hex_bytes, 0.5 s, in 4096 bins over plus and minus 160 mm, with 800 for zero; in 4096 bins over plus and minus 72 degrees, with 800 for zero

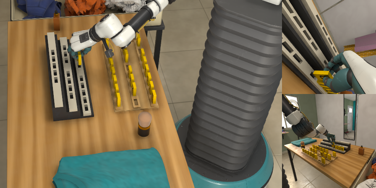R -171 1236 1431, -13 90 41, -96 -2 -27, 6, tips 15 36 124, 24 58 125, 6 57 125, -10 42 56, -22 42 51. Base. Camera 1322, 4 71 70, 100 -6 0

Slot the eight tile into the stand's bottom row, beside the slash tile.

7F780D83580A7F682AFFF800800800800800800800800800800800800800800800800800800
